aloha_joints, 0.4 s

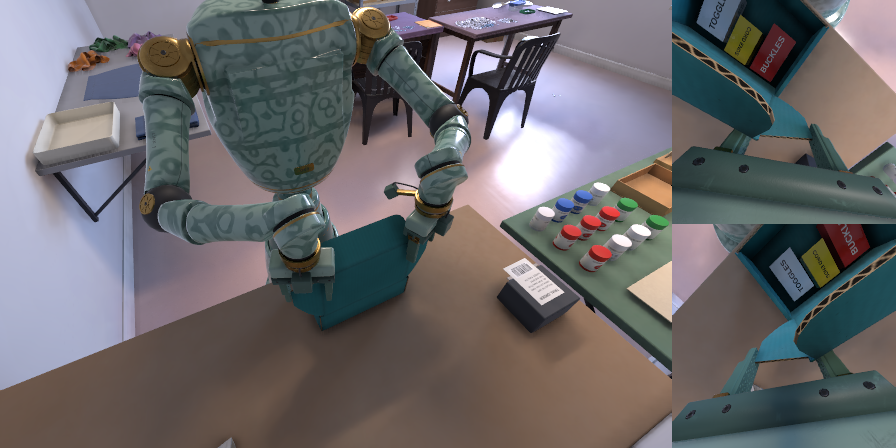R joints 60 20 -52 84 104 -135 -58, 519 -137 183, 1 1 -100, 41 91 1, 70. L joints 63 22 -57 85 106 -132 -58, 515 138 182, 0 1 -100, -40 91 1, 69. Torso joints 380. Base. Camera 837 -214 723, -63 28 -72, 43 90 -2
[1.102, 0.384, -0.999, 1.477, 1.850, -2.310, -1.010, 0.63, 1.055, 0.358, -0.912, 1.474, 1.819, -2.353, -1.014, 0.63, 0.380, 0.000, 0.000, 0.000]

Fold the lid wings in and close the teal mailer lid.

[1.110, 0.410, -1.023, 1.507, 1.912, -2.257, -0.766, 0.62, 1.050, 0.380, -0.917, 1.504, 1.881, -2.317, -0.761, 0.62, 0.379, 0.000, 0.000, 0.000]
